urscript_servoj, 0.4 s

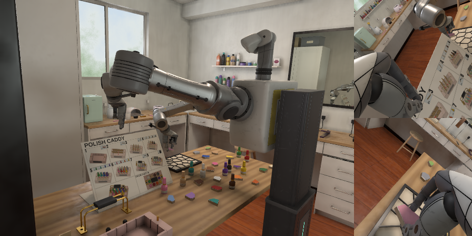R joints 82 14 -90 52 -112 100 -40, 661 -44 92, 2 -2 -100, 9 -100 2, 13, tips 15 31 134, 17 72 135, 7 48 68, -11 46 60. L joints 37 104 -35 126 106 -44 -5, 525 398 330, 2 -2 -100, -75 66 -3, 0, tips 17 -40 134, 20 -53 135, 7 -47 74, -11 -44 65. Torso joints 783. Base. Camera -398 973 579, 69 -70 -19, -71 -71 3
servoj([1.4366, 0.2438, -1.5702, 0.9121, -1.9498, 1.7535, -0.6898]) # right
rq_move(224) # right
set_thumb([0.015, 0.031, 0.134]) # right
set_index([0.017, 0.072, 0.135]) # right
set_middle([0.007, 0.048, 0.068]) # right
set_ring([-0.011, 0.046, 0.060]) # right
servoj([0.6490, 1.8197, -0.6149, 2.2061, 1.8498, -0.7633, -0.0952]) # left
rq_move(255) # left
set_thumb([0.017, -0.040, 0.134]) # left
set_index([0.020, -0.053, 0.135]) # left
set_middle([0.007, -0.047, 0.074]) # left
set_ring([-0.011, -0.044, 0.065]) # left
set_torso([0.783])
set_base([0.000, 0.000, 0.0000])

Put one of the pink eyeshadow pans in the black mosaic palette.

servoj([1.4739, 0.3216, -1.6432, 1.1561, -2.0571, 1.5823, -0.9134]) # right
rq_move(255) # right
set_thumb([0.016, 0.045, 0.130]) # right
set_index([0.018, 0.060, 0.132]) # right
set_ring([-0.012, 0.047, 0.060]) # right
servoj([0.6501, 1.8169, -0.6151, 2.2042, 1.8479, -0.7661, -0.0944]) # left
set_thumb([0.018, -0.044, 0.133]) # left
set_index([0.020, -0.055, 0.135]) # left
set_base([0.000, 0.000, -0.0001])
